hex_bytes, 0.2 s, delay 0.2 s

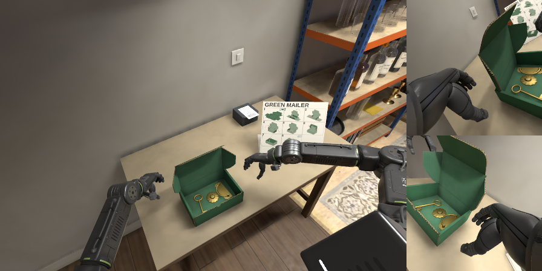R 151 749 561, -28 95 -16, -68 -8 73, 52, tips 13 7 105, 18 72 106, 4 72 105, -11 73 102, -23 75 92. L -225 712 475, 24 96 12, -8 15 -99, 56, tips 12 -5 105, 17 -74 105, 3 -74 105, -11 -74 102, -23 -75 92. Base. Camera 1672, -5 68 73, 100 8 0

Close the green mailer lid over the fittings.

7FD8907948117806903277FF7D480180082E8008028238007FF82580080282E7F17F57C87D57E17D089927B7FF81C8018007E08018007E08008007DF8018027E57F6800800800
